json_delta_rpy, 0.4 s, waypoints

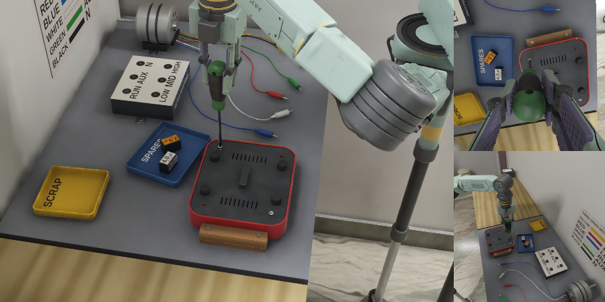R 598 -17 225, 0 0 -100, -88 47 0, 31. Base. Camera 659 885 886, -6 -73 -68, -100 8 0

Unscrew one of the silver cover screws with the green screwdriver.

{"arm": {"position": {"x": -1.8, "y": 0.9, "z": -2.0}, "rotation": {"roll": 0.3, "pitch": 0.4, "yaw": 52.4}, "grip": 0.00}, "base": {"forward": 0.0, "left": 0.2, "turn_left": 0.0}}
